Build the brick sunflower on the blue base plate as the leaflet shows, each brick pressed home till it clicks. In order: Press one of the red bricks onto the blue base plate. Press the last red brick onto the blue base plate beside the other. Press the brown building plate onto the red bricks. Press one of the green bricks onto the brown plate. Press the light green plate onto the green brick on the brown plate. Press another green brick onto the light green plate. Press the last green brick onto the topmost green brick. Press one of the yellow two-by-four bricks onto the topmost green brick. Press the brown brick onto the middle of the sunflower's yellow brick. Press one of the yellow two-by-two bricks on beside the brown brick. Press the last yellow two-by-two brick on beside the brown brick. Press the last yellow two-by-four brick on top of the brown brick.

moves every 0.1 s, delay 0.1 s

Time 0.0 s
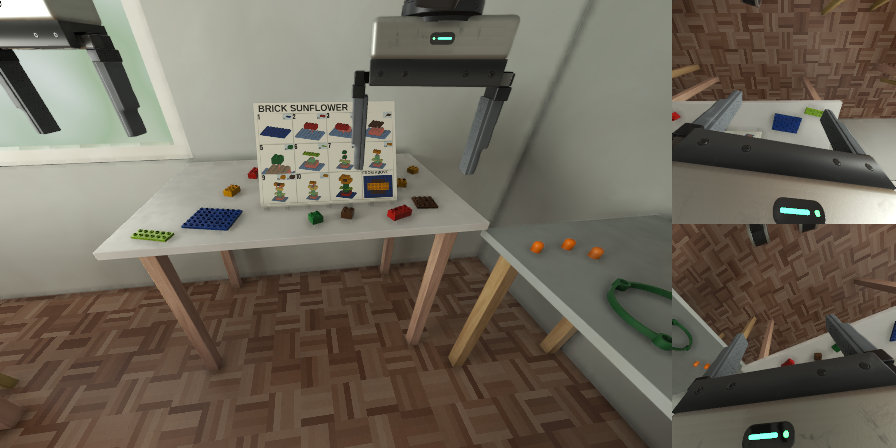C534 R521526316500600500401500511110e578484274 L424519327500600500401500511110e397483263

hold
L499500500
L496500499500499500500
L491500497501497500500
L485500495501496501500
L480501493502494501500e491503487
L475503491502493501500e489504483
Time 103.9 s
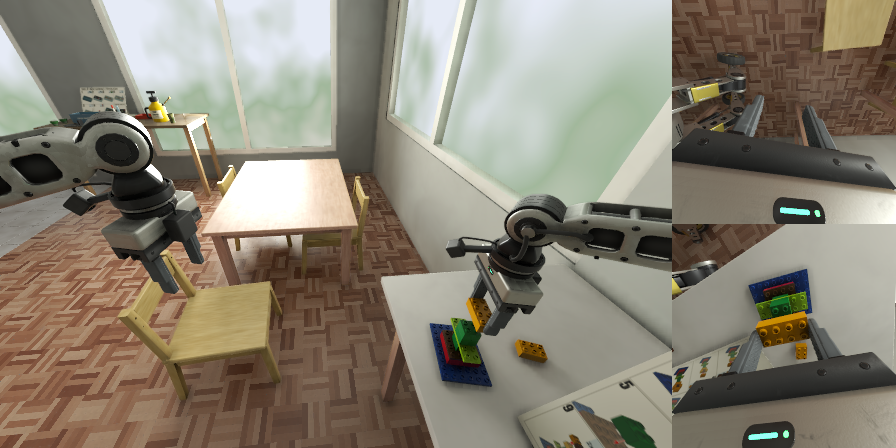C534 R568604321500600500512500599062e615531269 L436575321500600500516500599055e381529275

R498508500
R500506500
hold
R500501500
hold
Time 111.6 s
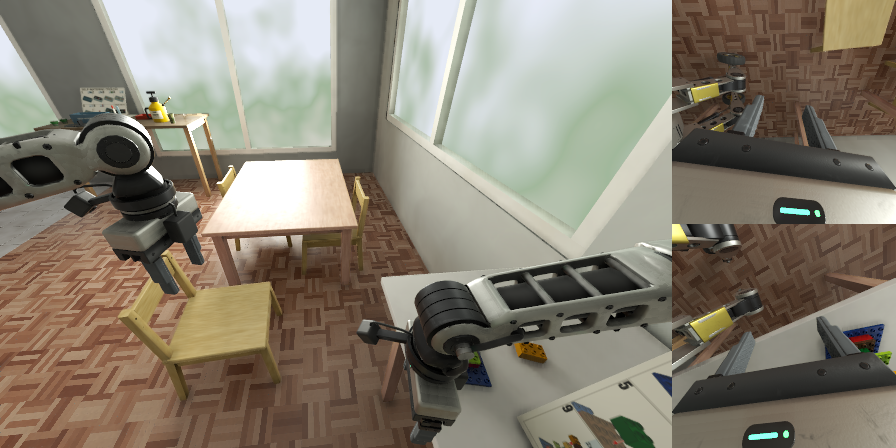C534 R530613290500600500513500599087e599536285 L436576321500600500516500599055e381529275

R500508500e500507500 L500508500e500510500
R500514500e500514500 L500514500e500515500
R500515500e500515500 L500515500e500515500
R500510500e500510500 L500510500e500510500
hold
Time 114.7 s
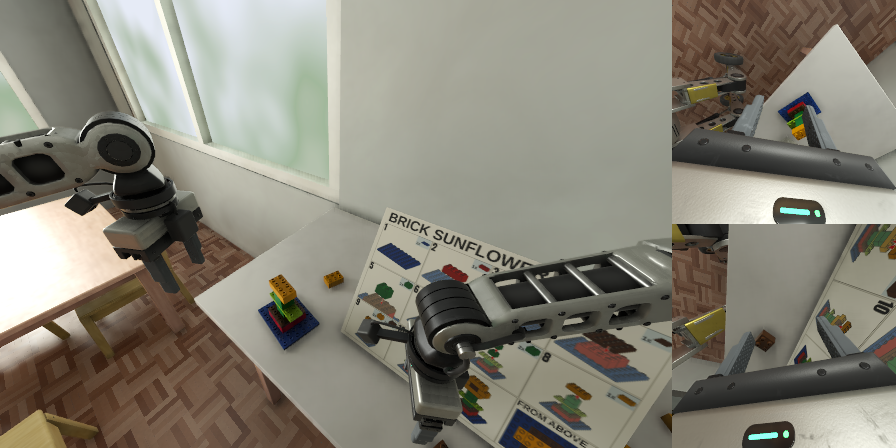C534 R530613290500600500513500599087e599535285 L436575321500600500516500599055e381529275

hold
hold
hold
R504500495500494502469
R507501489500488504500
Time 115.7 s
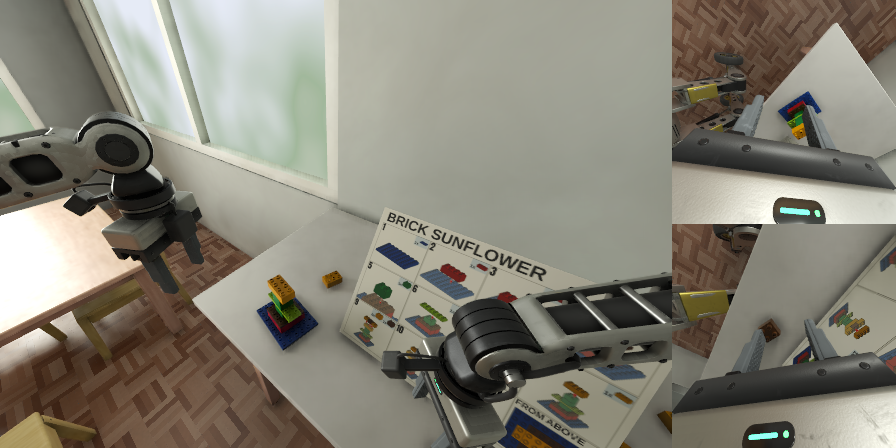C534 R535613283490599498482500598056e607536277 L436575321500600500516500599055e381529275

R507504488498483506500
R507506488498483505500
R507509488498484504500
R505512491498489503500e505503494
R504514495e502503498
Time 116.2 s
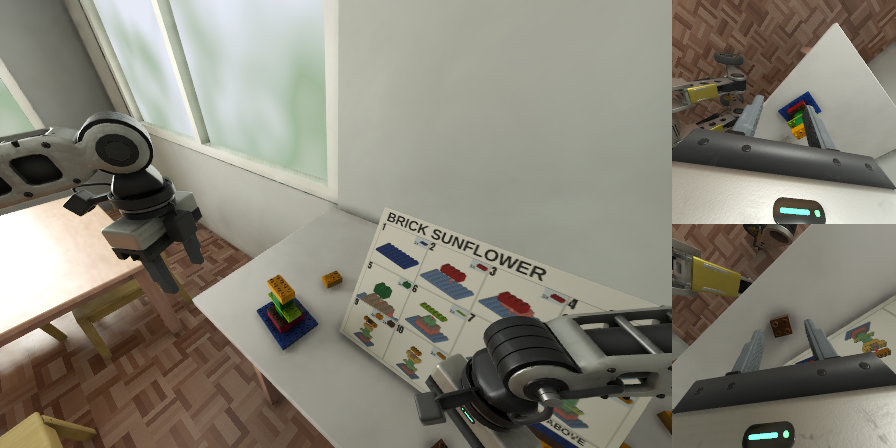C534 R538617276482598491454500589056e614537269 L436575321500600500516500599055e381529275

R502510498500499500500
hold
hold
R500500500
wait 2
R500507500
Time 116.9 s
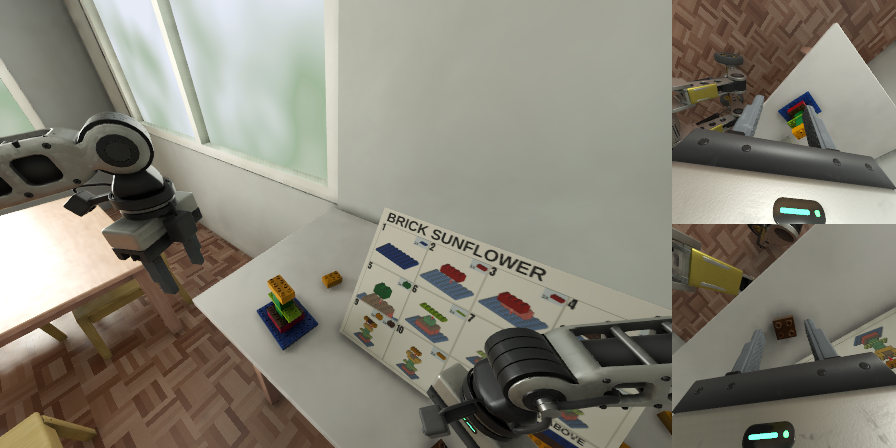C534 R539620275482598490452500588056e615539269 L436575321500600500516500599055e381529275

R501514500
R501516500
R500514500500500501460
R500509500500500501460
R501504501500500500460
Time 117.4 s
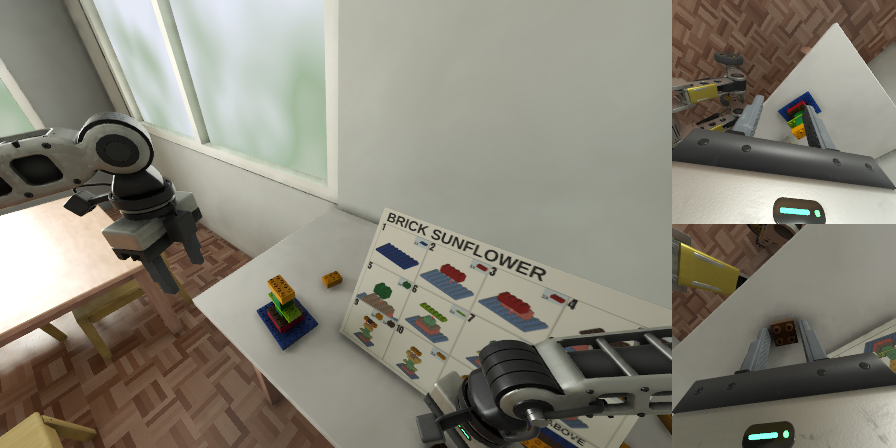C534 R539627275481598490452500588030e614542269 L436575321500600500516500599055e381529275

hold
R500500501
R500492501
R497480503500501500500
R489469509500505500500
R481464517500509500500e488482515
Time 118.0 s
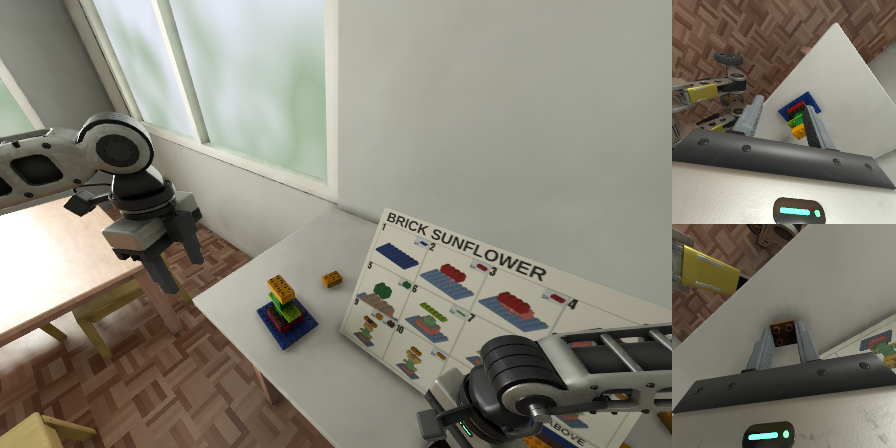C534 R539623276481598490452500588030e614540269 L436575321500600500516500599055e381529275

R474468522500513500500e482483522
R471476525500517500500
R469482527500519500500
R468485528500520500500
R468486528500520500500
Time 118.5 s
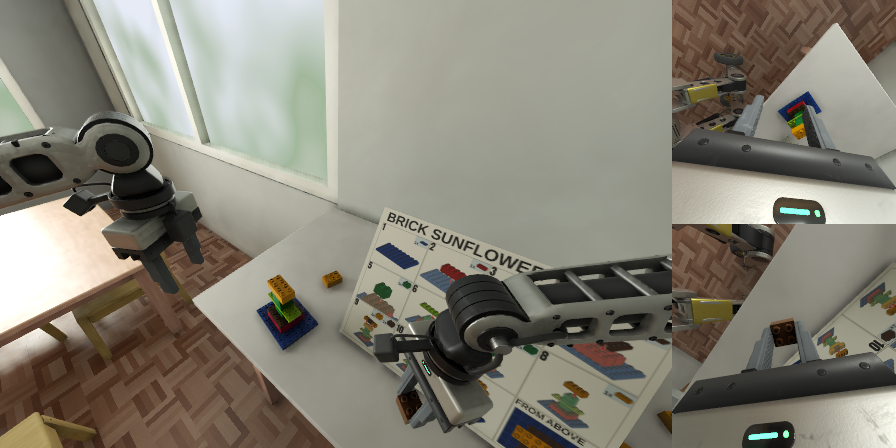C534 R523607289480598496480500598030e602533282 L436575321500600500516500599055e381529275

R468487529501519500500
R468488529501519500500
R468488528500519500500e470493517
R468488528500519501500e469492515
R467488529501520501500
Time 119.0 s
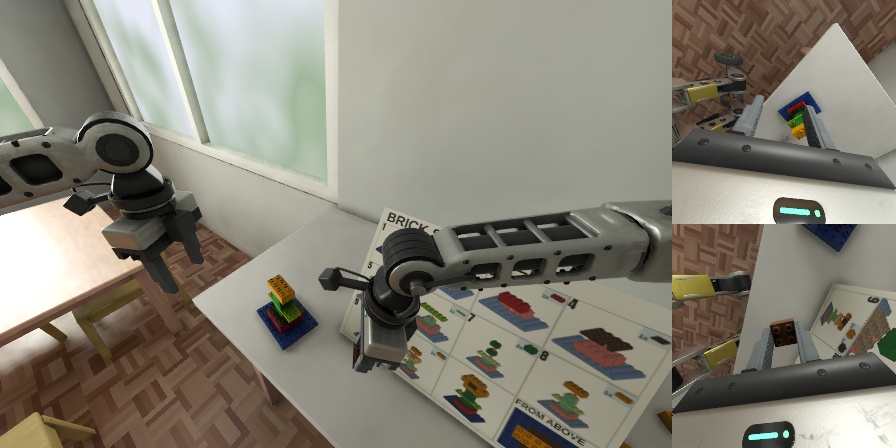C534 R508600303480598502513500599030e588531291 L436575321500600500516500599055e381529275

R468488529501520500500
R468488528501519500500
R468487528500519500500
R468488528500519500500
R468488529501519500500
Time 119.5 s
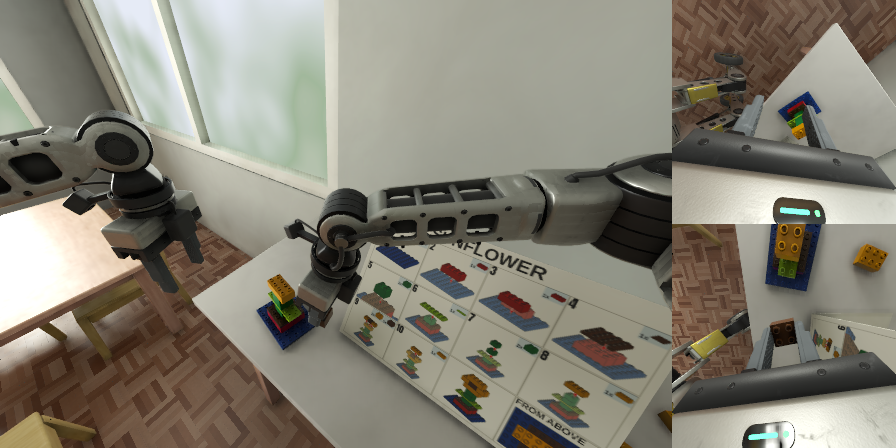C534 R488593320482598510551501586030e565527298 L436575321500600500516500599055e381529275

R468489529501518500500
R469490527501515500500
R472493525501512500500
R477500521501508501500
R482508516500505501500
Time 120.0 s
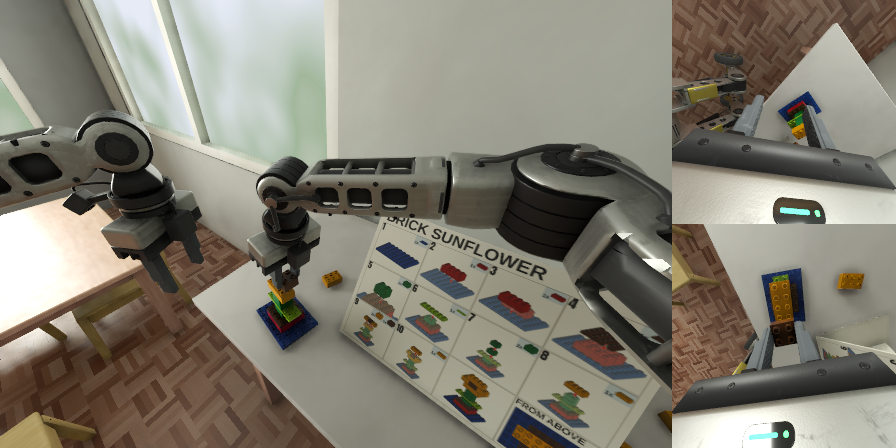C534 R472588334486598515573500568030e545528298 L436575321500600500516500599055e381529275

R489511510
R495511505501501500500
R498508503
R500506501
R500504500
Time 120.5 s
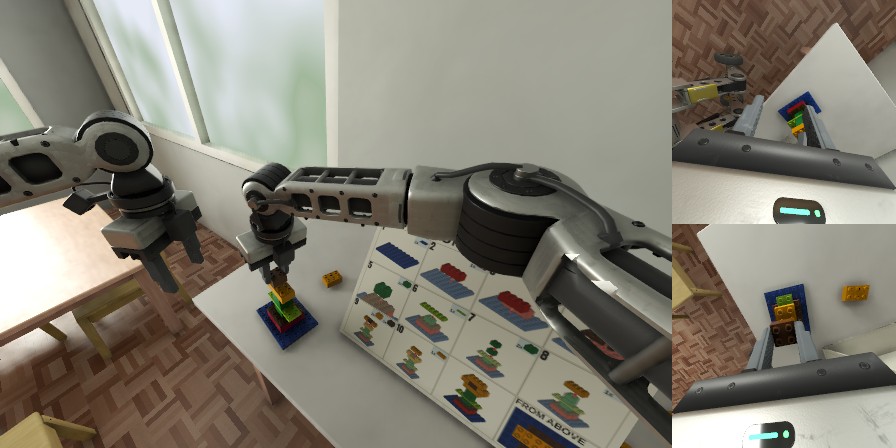C534 R468593338486598516576500565030e540531297 L436575321500600500516500599055e381529275

hold
hold
hold
R502503501
R504505502
R504506501
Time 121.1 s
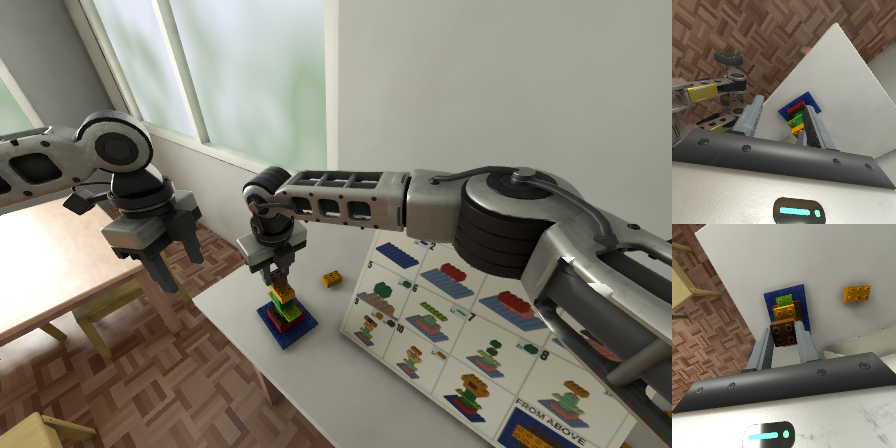C534 R468594338486598516575500566030e540532297 L436575321500600500516500599055e381529275

R501505500
R500504500
R500505500
R500508500
R500512501
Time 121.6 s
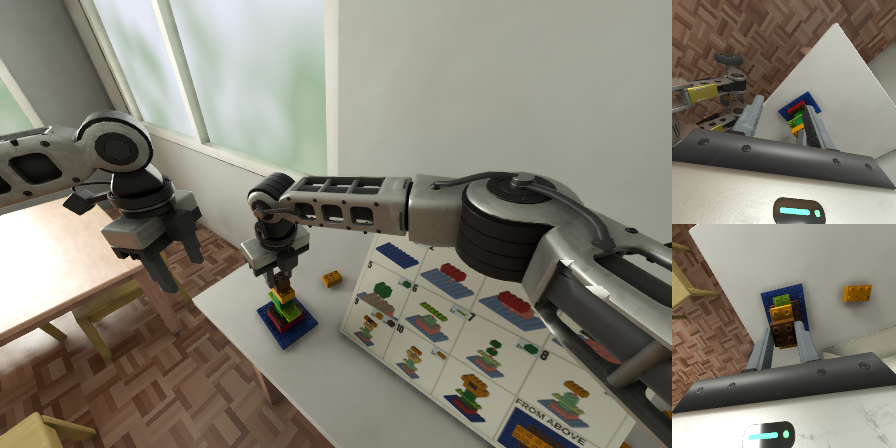C534 R469597338486598516575500566030e541533298 L436575321500600500516500599055e381529275

R500514500
R500509500
R500506500
R501503499
hold
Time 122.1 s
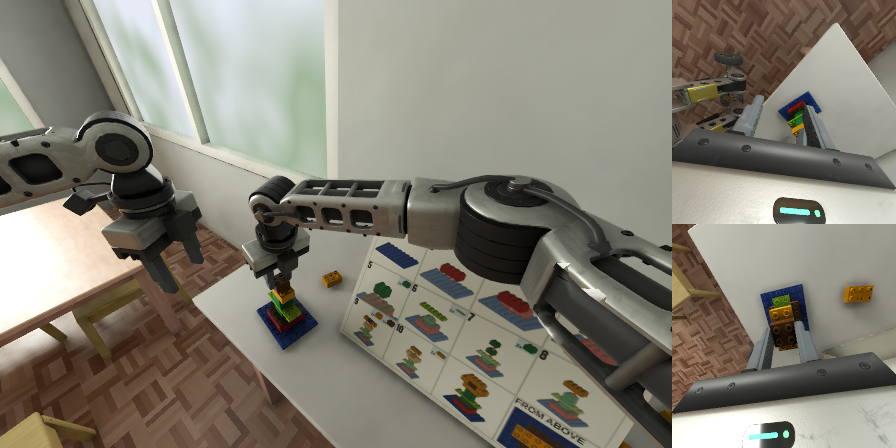C534 R469598338486598516575500566030e541533298 L436575321500600500516500599055e381529275

hold
hold
hold
R500502500499500499526
hold
hold
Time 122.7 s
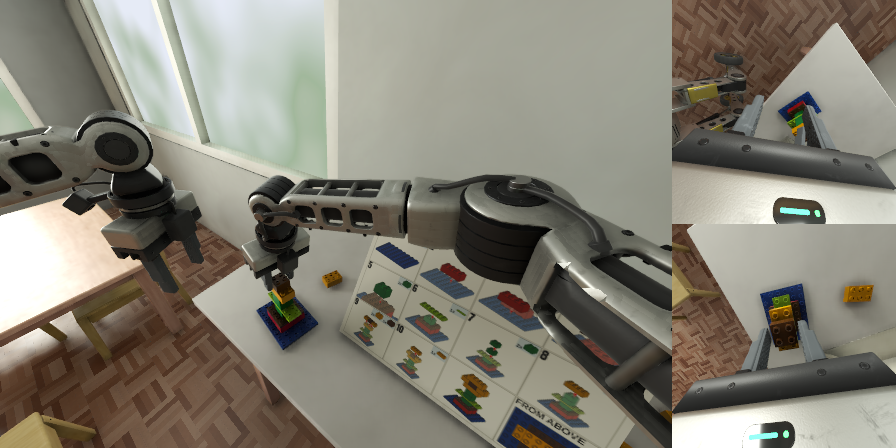C534 R469598338486598516576500566056e540534297 L436575321500600500516500599055e381529275

hold
hold
R500498500
R500496500
R501486499
R504476498
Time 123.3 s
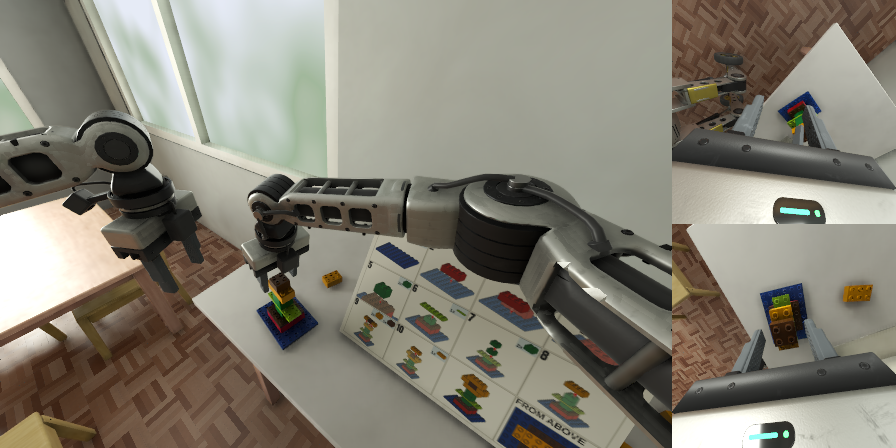C534 R469597338487598516575500566056e540533297 L436575321500600500516500599055e381529275

R513466493
R523462487
R531463483501501501500
R536467480
R539470479501500501500
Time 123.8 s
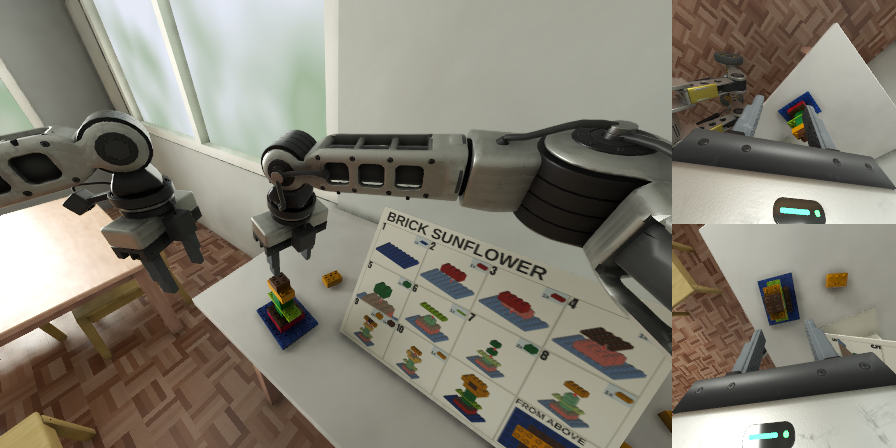C534 R480578332486597517576500565056e553522298 L436575321500600500516500599055e381529275

R540472478
R541473478501500501500
R541474477
R542476477501500501500e545486480
R543479477501500502500
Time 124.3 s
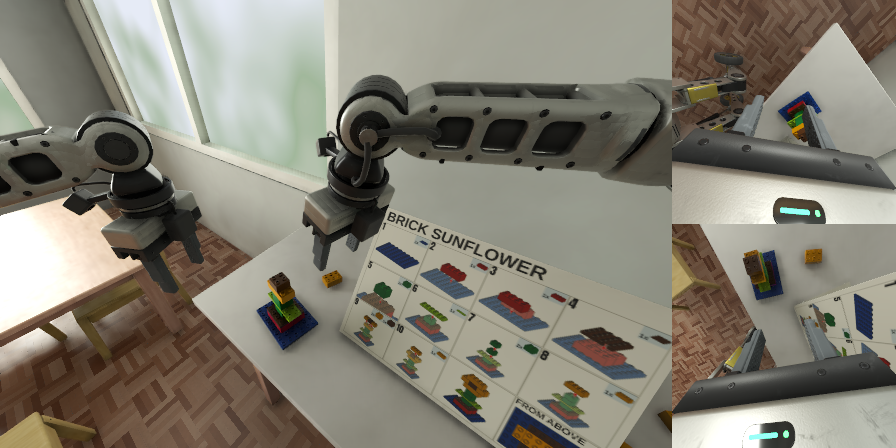C534 R501563320484597520576499565056e578513292 L436575321500600500516500599055e381529275

R544481477
R545484476500501501500
R546487476501501501500
R547489476501500501500
R547492475501500501500
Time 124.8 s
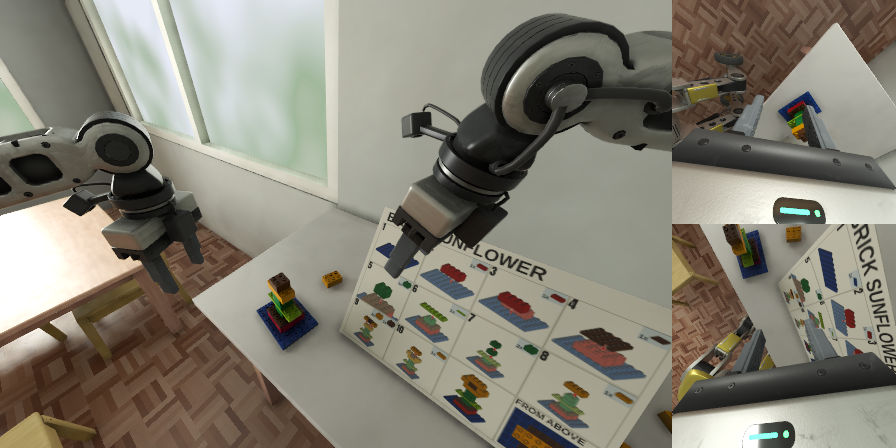C534 R528554307481595523576500565056e607512273 L436575321500600500516500599055e381529275

R547495475501500501500
R548497475501500501500e536515449
R548498476501500501500e532516444
R548498476501500501500
R548498476501500501500
